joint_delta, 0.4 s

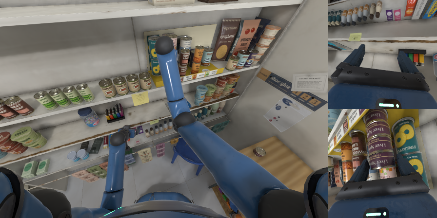R joints -23 60 83 -25 -95 19, 767 -30 539, 78 -13 -61, 16 99 0, 79. L joints 3 -8 120 3 -68 -4, 530 224 160, 70 -2 -72, 3 100 0, 93. Torso joints 753. Base. Head 0 49. Camera 109 0 856, 66 0 -75, 0 -100 0

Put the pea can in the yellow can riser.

R472471618472413474500 B500500500
